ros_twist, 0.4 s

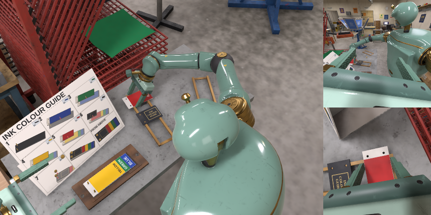R 538 -365 25, 27 42 -87, 85 -53 1, 70. L 387 228 439, -35 -93 -7, -90 36 -23, 110. Base. Camera 8 410 1201, 27 -53 -80, -89 -45 0

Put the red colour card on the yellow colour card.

right_twist: {linear: {x: 0.001, y: 0.002, z: 0.000}, angular: {x: 0.00, y: 0.00, z: 0.00}}
right_gripper: {position: 0.059}
left_twist: {linear: {x: 0.000, y: 0.000, z: 0.000}, angular: {x: 0.00, y: 0.00, z: 0.00}}
left_gripper: {position: 0.110}
cmd_vel: {linear: {x: 0.000, y: 0.000}, angular: {z: 0.000}}
